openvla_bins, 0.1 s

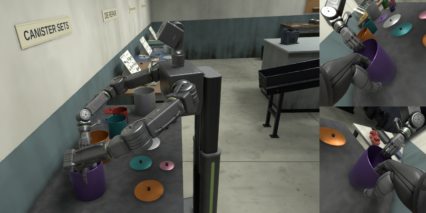R -380 250 1294, 5 91 41, 18 39 -90, 43, tips 12 13 104, 18 69 105, 3 68 105, -11 68 102, -23 70 91. L -341 332 1108, 5 91 41, 18 40 -90, 43, tips 13 -13 104, 18 -69 105, 3 -67 105, -11 -68 102, -23 -69 92. Base. Camera 908, -5 -91 -41

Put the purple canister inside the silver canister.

128 128 128 128 128 128 90 128 128 128 128 127 128 128 128 128 128 128 128 128 127 128 128 129 128 128 128 128 127 128 128 128 128 128 128 128 128 128 128 128 128 128 128 128 128 128 128
